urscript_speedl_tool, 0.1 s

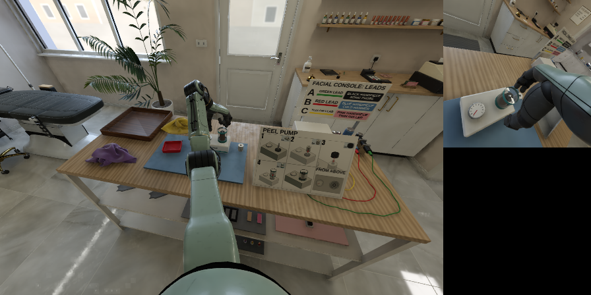R -20 501 743, 0 100 -1, 86 1 51, 76, tips 20 9 149, 31 103 150, 8 104 150, -13 48 80. Camera 691, 0 66 75, 100 0 0

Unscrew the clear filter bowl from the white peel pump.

speedl(in_tool([0.012, 0.082, 0.002, 0.00, 0.09, 0.26]), a=5)
rq_move(87)
set_thumb([0.000, 0.000, 0.000])
set_index([0.000, 0.000, 0.000])
set_middle([0.000, 0.000, 0.000])
set_ring([0.000, 0.000, 0.000])
